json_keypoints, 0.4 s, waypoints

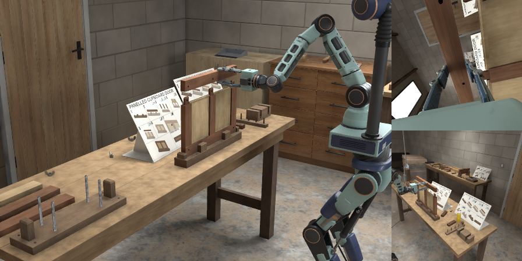R 634 240 377, 100 2 1, 1 1 -100, 49. Base. Camera -663 2290 905, 55 -77 -32, -82 -58 0
{"arm": {"points": [513.6, 236.8, 376.2, 633.2, 239.5, 411.9, 633.8, 240.0, 342.7]}, "base": [0.0, 0.0, 0.000]}

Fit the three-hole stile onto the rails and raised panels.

{"arm": {"points": [516.8, 236.3, 370.8, 636.5, 238.8, 401.9, 637.1, 239.3, 342.2]}, "base": [0.0, -0.1, 0.000]}
